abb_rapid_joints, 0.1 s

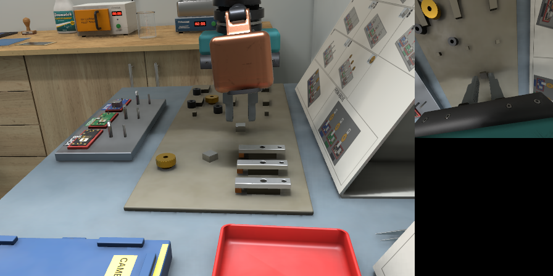R joints 5 24 77 0 79 98, 890 -72 36, 0 0 -100, 97 -23 0, 22. Camera 769 -625 230, 11 92 -38, 99 -14 -5
MoveAbsJ [4.9,23.9,77.2,-0.1,78.7,98.3], vmax, fine, tool0;
g_MoveTo 22.5;

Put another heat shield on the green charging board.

MoveAbsJ [4.9,23.9,77.6,-0.1,78.3,98.3], vmax, fine, tool0;
